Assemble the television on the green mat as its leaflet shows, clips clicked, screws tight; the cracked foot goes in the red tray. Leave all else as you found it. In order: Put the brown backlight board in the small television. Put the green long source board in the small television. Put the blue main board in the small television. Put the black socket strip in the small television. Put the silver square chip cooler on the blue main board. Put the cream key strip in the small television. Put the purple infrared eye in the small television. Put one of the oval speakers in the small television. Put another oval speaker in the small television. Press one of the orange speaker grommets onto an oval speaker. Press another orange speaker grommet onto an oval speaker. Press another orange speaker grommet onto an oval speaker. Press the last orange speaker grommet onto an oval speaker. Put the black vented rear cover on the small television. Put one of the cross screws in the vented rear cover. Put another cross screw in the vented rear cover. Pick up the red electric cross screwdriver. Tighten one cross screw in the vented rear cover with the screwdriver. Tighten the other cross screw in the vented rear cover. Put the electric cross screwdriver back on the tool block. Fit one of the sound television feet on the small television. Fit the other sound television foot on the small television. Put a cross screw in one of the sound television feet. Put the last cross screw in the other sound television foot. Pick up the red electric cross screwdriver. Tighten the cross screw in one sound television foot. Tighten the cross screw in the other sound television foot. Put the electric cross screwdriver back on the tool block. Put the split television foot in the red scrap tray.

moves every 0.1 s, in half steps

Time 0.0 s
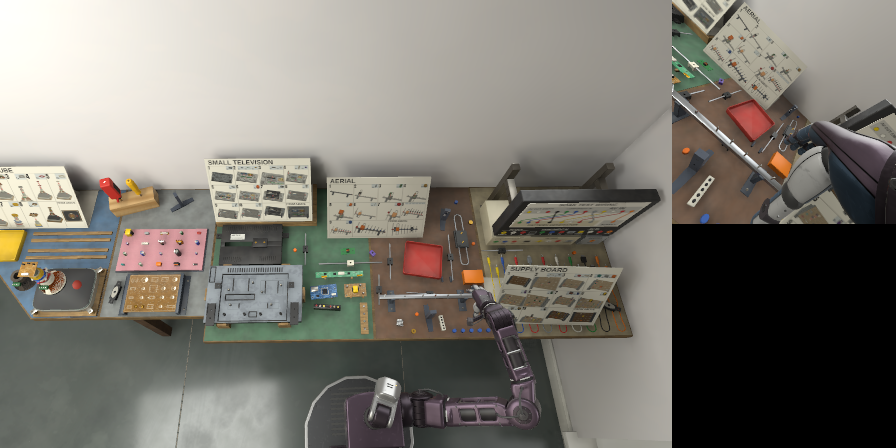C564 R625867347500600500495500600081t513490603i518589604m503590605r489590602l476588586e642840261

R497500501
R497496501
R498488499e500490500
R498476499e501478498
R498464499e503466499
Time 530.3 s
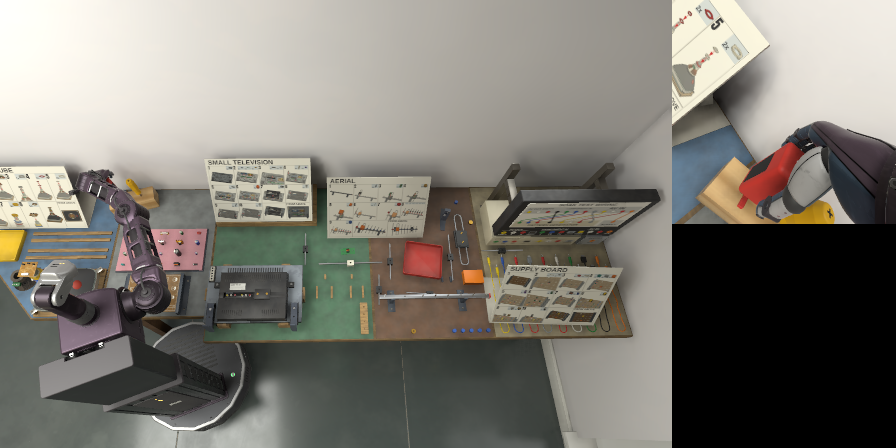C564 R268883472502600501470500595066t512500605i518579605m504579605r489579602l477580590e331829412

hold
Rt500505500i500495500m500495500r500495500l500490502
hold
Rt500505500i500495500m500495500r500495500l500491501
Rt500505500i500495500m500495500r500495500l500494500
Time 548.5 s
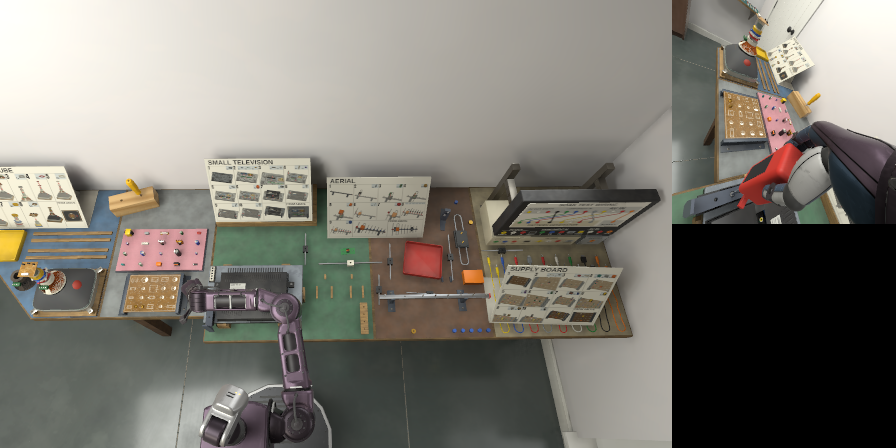C564 R384863350501600500428501569036t515515604i516563605m502564605r488563602l476559592e468818328

R500490496500476500500
R500488496500476500500t511536486i500480495m500490497r501496500
R499488493500476500500t508535486
R501488494500480500500
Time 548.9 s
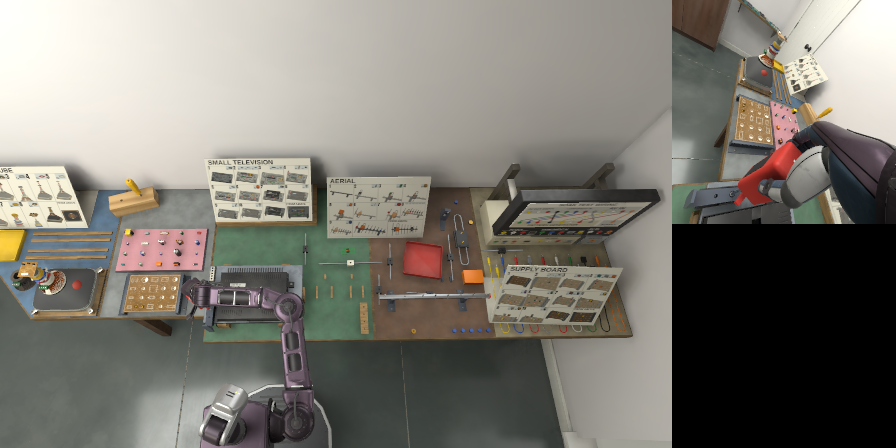C564 R384863350501600500418501557035t520516604i516564605m502563605r488561602l476559592e470820329

R500486496499484502500t503534487i501478494m501490497r501496499
R500484496499490502500
R500484496500494500500t499533488
Rt497533488i501477494
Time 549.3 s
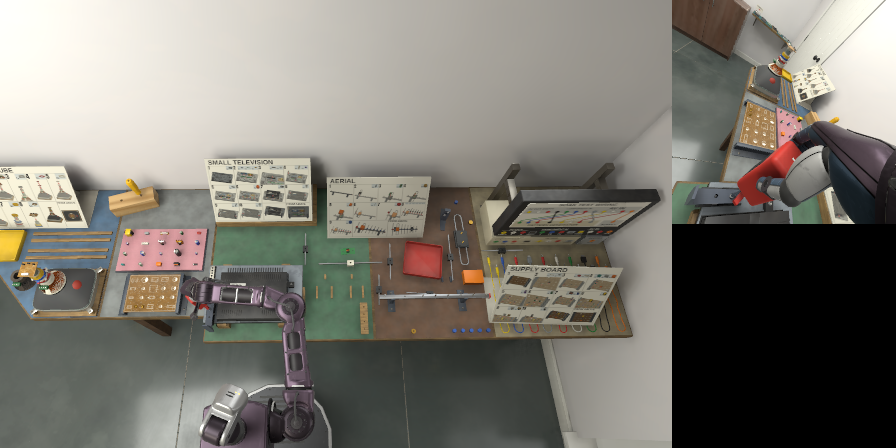C564 R384861350500600500412500547034t525517604i515565606m502561605r489558601l476559592e471820329

hold
R500500500498500499500t493533488
hold
Rt492533488
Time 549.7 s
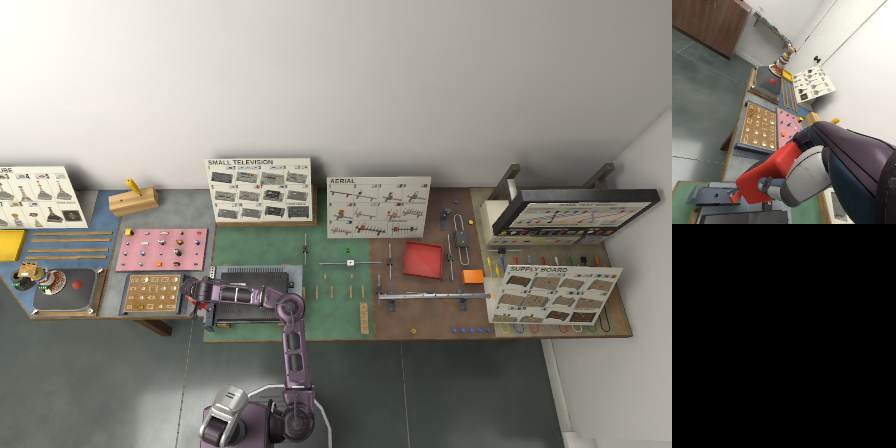C564 R384861350500600500412501547034t522516604i515565606m502562605r489559601l476559592e471820329

R500498496
Rt492533487m502491497
hold
R499492497
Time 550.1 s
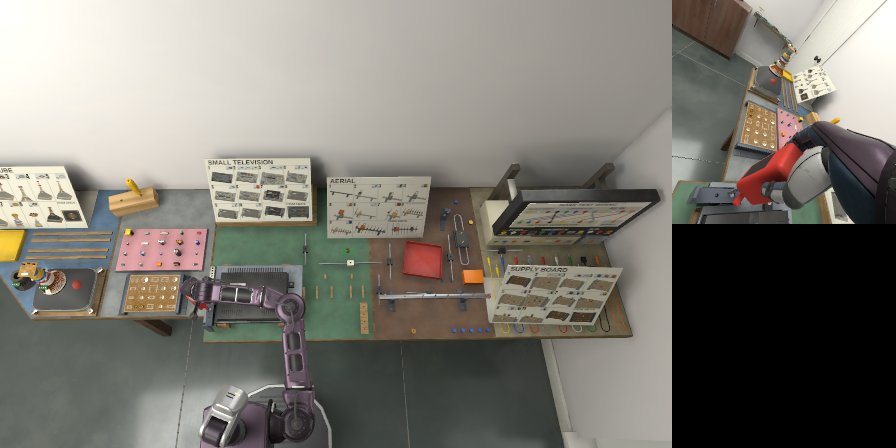C564 R384861350501600500412501547035t517516605i516564606m503563605r489561602l476559592e471820329

R499488497
R499488497t498535487i501479494r501495499
hold
hold
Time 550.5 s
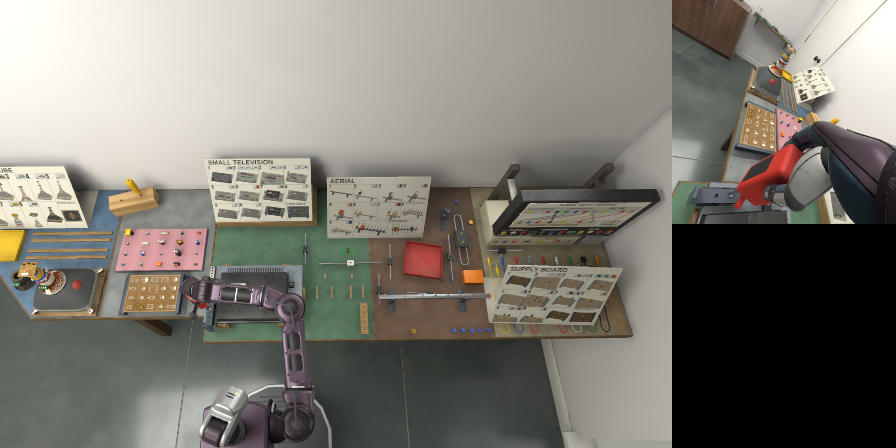C564 R384860350501600500412501547036t512515604i517563605m503563605r489563602l476559592e471820329

hold
hold
Ri500481495m500489497r500495499
hold
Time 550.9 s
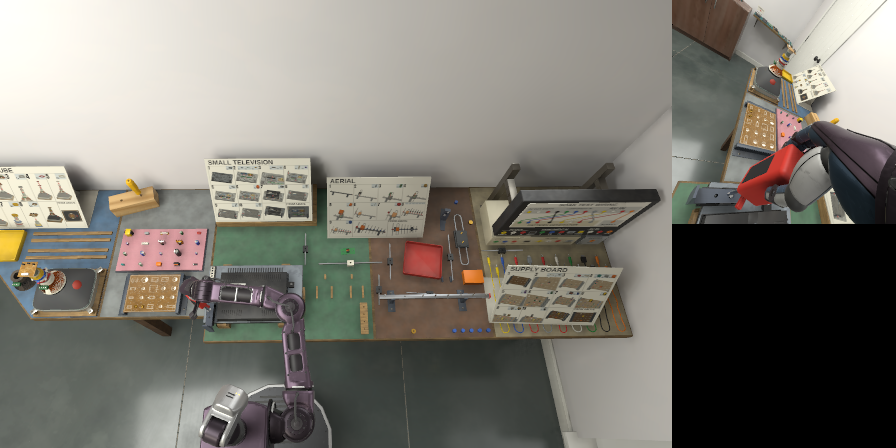C564 R384860350501600500412501547036t511515604i517563605m503564605r490564602l476559592e471820329

hold
hold
Rt503535488
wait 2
R499492497500504500500
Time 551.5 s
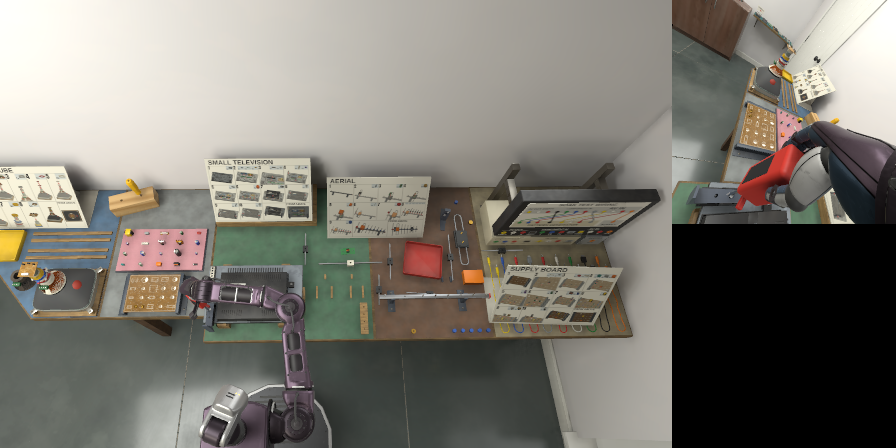C564 R384860350501600500412501547036t510515604i518563605m503564606r489565602l476559592e471820329

R499488497500510500500t504535488
R499488497503512499500
R499492497503512499500
R499496497500512500500
